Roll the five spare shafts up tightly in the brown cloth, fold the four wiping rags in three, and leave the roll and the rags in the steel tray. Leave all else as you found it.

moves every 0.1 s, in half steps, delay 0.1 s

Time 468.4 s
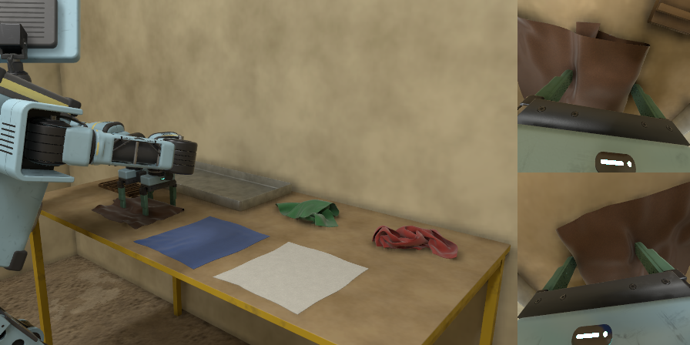C515 R415640649500600500435500424107e445576578 L392640667500600499565500576107e318575689

R498500498 L500500498
R498500498500500500497 L498500498500500500496
R498500498 L498500498
R498500498500500500495 L498500498500500500496
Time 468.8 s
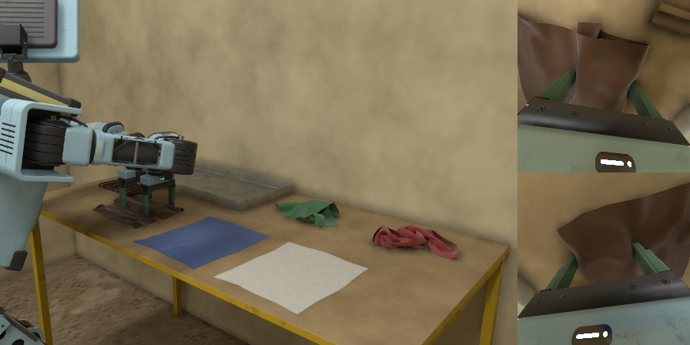C515 R414640649500600500435500424099e445576578 L391640667500600500565500576099e318575689

R498500498 L498500498
R498502498500500500496 L498500498500500500495
R496502497 L498500498
R496500497500500500496 L498500498500500500496
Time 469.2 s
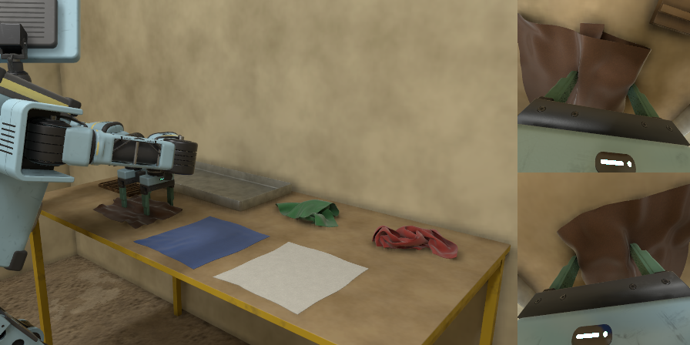C515 R414640649500600500435500424091e445576578 L391640667500600500565500576090e318575689

L496500497
R498500498500500500495 L496502497500500500494
R499500496 L498502498
R499500496500500500492 L499502496500500500492
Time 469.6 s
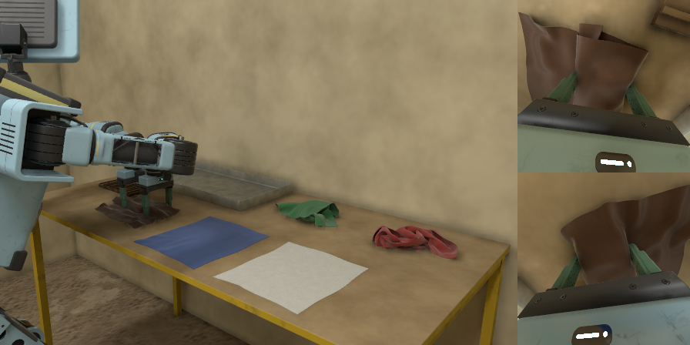C515 R413640648500600500435500424085e445576578 L391640666500600500565500576084e317575690

L497502495
R498500498 L497502495
R498500498500502500490 L497502495500502500490
R498500498
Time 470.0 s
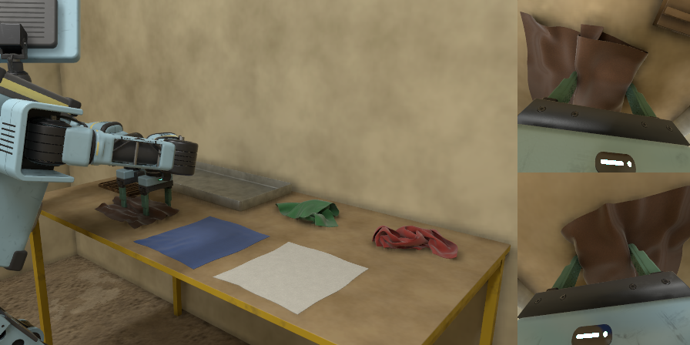C515 R413640647500600500436500423084e445576577 L390640666500600500565500576084e317575690

R498500498 L497502495
R498500498 L497502495
R498500498 L497502495
R498500498 L497502495
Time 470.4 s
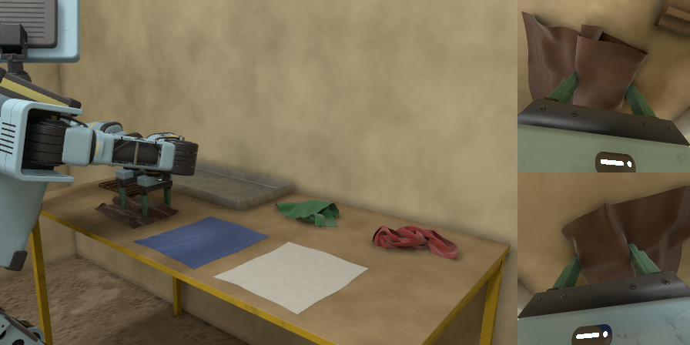C515 R413640647500600500435500424083e445576577 L390640665500600500565500576083e317575690

R498500498 L497502495
R498500498 L497502495
R496500497 L497502495
L497502495
